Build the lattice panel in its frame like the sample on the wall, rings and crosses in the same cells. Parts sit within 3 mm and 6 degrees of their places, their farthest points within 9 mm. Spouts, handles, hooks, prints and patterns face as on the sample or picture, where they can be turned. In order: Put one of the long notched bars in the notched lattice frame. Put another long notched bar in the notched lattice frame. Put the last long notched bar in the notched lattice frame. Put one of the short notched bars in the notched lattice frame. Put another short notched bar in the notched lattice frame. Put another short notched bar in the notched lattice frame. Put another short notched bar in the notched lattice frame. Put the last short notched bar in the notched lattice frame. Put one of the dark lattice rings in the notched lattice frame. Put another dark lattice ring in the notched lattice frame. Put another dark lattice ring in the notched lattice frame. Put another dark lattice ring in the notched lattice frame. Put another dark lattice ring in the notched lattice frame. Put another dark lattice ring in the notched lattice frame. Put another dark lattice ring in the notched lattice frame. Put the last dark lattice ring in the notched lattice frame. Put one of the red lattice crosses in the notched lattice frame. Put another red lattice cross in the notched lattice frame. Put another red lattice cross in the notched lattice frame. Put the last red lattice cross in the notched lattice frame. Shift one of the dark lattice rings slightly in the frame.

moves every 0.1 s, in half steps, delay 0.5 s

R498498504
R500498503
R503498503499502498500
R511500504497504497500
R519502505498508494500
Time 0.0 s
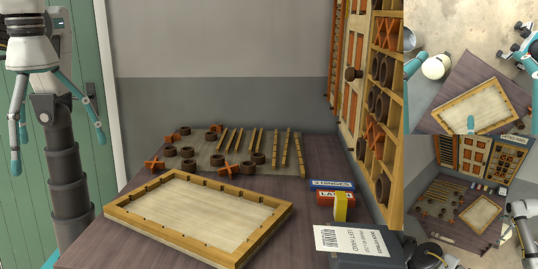C519 R425560403500600500515500599175t500404700i583548700m417548700e334497414

R531504506495510491500
R541506506496514488500
R550506508493516485500
R559508509493520482500
R568508515495522478500
R579508519497524474500
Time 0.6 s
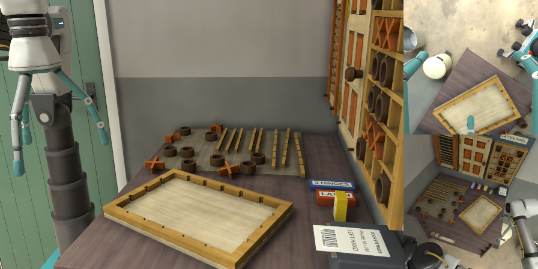C519 R427561403501600499517501598175t500404700i583548700m417548700e335497414

R587504525497526471500
R596502533499528467500
R602500541504528463500
R609498553509528460500
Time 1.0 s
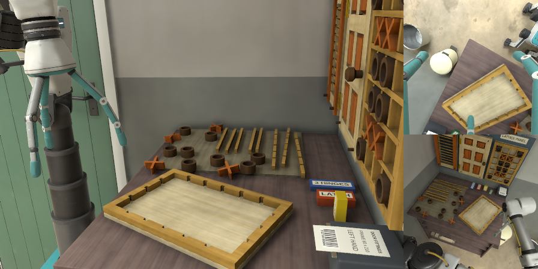C519 R435562403508600496525502597175t500404700i583548700m417548700e338498413

R612492564512526457500
R615484577518524455500
R615476590525522452500
R614464601530520448500
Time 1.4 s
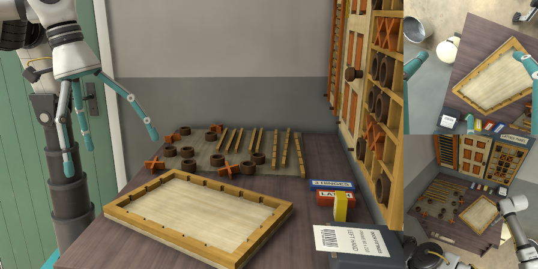C519 R453564406524597491542498591175t500404700i583548700m417548700e343500411

R611448613536514443500
R604426617538506439500
R583400603536498436500
R549376568520488433500
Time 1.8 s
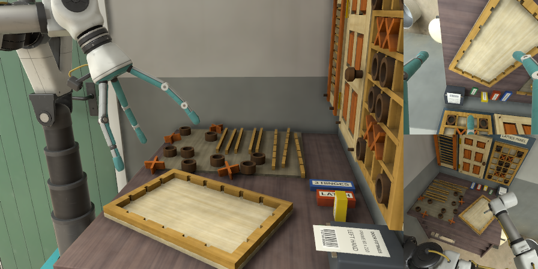C519 R475563417546588491554480582175t500404700i583548700m417548700e350503410

R509358518496480434500
R467356468469476435500e393470514
R429362434447478440500
R402380429437480443500e357514535
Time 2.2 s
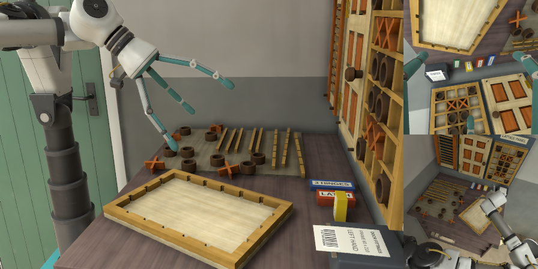C519 R497553436572569501550447569175t500404700i583548700m417548700e357507409

R391406457437478450500
R397428503446474458500
R412450553457468468500
R429468598470464478500e452548526
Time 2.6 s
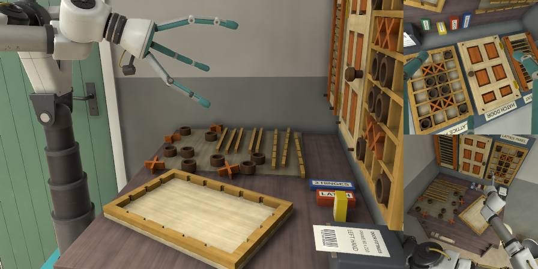C519 R504531443591540510523431569175t500404700i583548700m417548700e348503410

R442484629478460489500e478552515
R449504644484456500500e495550507
R455524646486458508500e510542500
R459538641487460516500e519536495
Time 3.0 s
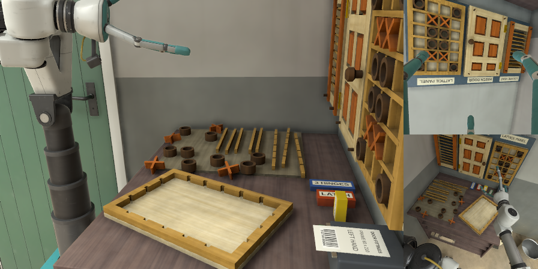C519 R486508433598511515490462592175t500404700i583548700m417548700e325507417

R462552625485468523500e525534493
R466566604481474528500e528532490
R469576579478484530500e528530493
R475582556477492532500e525526493
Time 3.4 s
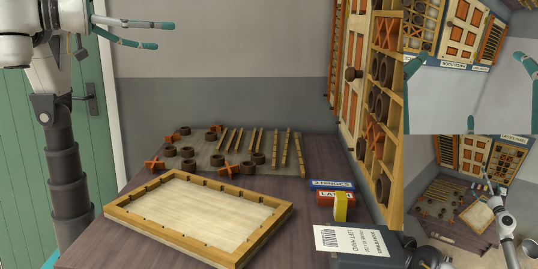C519 R474504455593505536466479592175t500404700i583548700m417548700e319514420

R484582531475502530500e522522492
R492580509476510527500e521518494
R501572489474518526500e525516493
R506564472476524522500e519514495
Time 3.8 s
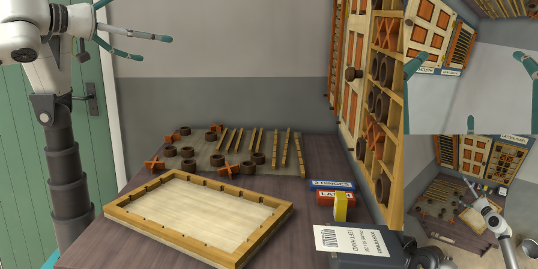C519 R466514478583519553450481585175t500404700i583548700m417548700e323520419

R512552457477528519500e518514493
R516542449479532512500e519512498
R519528441481536508500e517510496
R521518437483536504500e513508497
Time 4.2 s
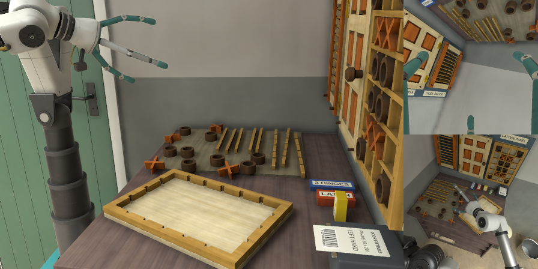C519 R463531485577541549453485587175t500404700i583548700m417548700e328523417

R520508435486536501500e512508498
R520500438488536497500e512506498
R518494439489534496500e509506498
R516486443489532493500e507506499
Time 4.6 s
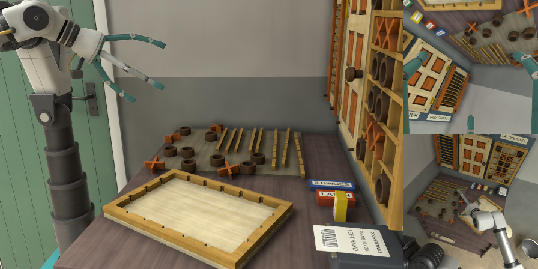C519 R465542477578555530469492595175t500404700i583548700m417548700e332525416

R514482450492530491500e506508501
R512482457494526492500e504508499
R510482464497522493500
R506482469497518493500
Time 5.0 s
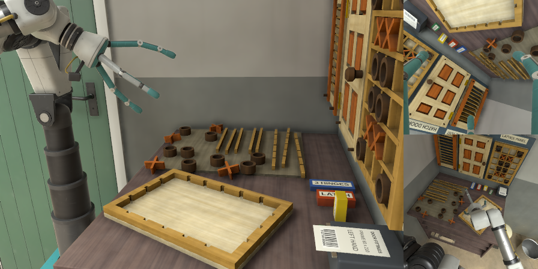C519 R469545463581558507490501600175t500404700i583548700m417548700e336525415

R505484478498514494500
R502488486496508495500
R501492494497504497500
hold
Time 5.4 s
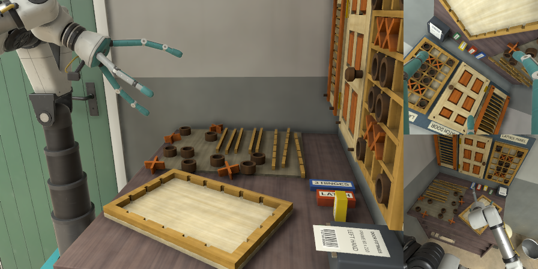C519 R472543452584554489509506599175t500404700i583548700m417548700e339525414

hold
hold
hold
hold
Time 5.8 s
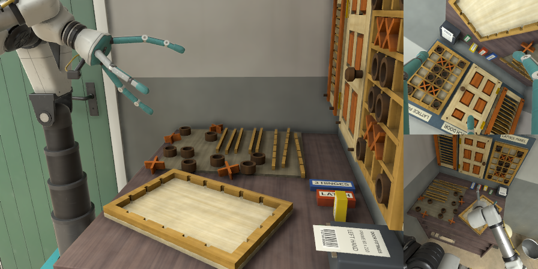C519 R473540446584551481518507598175t500404700i583548700m417548700e340524413

R498496507
R499494508
hold
R499496506
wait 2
R501504517498498504500t500504500i497498500m503498500
